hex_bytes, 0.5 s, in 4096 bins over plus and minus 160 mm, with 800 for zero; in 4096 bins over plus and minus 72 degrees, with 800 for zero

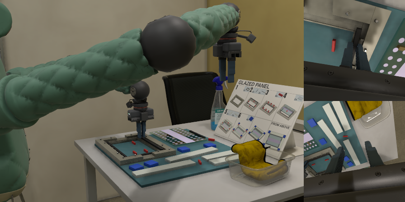R 252 142 1176, 0 100 0, 29 0 -96, 46. L -61 435 1528, 0 100 0, 90 0 44, 9. Camera 476, -1 18 98, 100 3 0

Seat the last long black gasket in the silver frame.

8017FD8008008008009508057FC8668028007F1F21
